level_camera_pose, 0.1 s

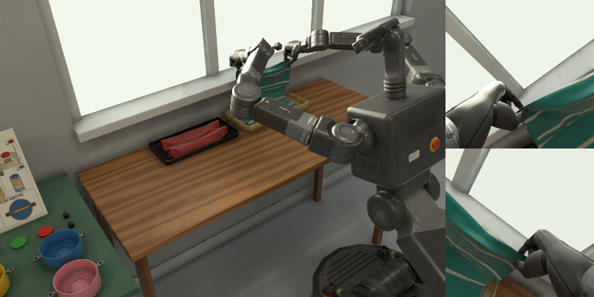R 246 736 1787, -21 93 31, -52 -38 77, 0, tips 15 41 123, 16 55 124, 7 45 63, -11 43 56, -22 42 51. L 28 707 1654, -21 93 31, 52 38 -77, 0, tips 16 -40 123, 16 -55 124, 7 -45 63, -10 -43 56, -22 -42 51. Base. Camera 937, -3 55 83, 100 6 0
R561684697479593531448462577000t500500500i500500500m500500500r500500500l500500500 L507677663479593531552538423000t500500500i500500500m500500500r500500500l500500500 B500500500

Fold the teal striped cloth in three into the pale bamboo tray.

R562682696480593531448463577000t501509497i501490496l501500501 L508676662479593532552538423000t501491497i501507497l501500501
